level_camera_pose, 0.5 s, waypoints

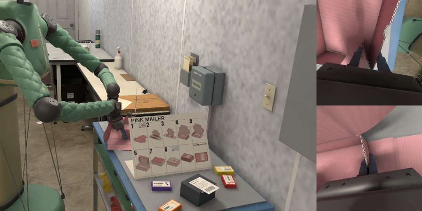R -143 868 1902, 41 91 3, 6 0 -100, 3. L -246 835 2076, 0 100 0, -100 0 -3, 40. Base. Camera 893, 2 33 95, 100 -6 0
R464717726541591503506500400003 L439709769500600500400500497040 B500500500

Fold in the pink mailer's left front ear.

R464719726541591503507500400000 L442699770516599501401516497040
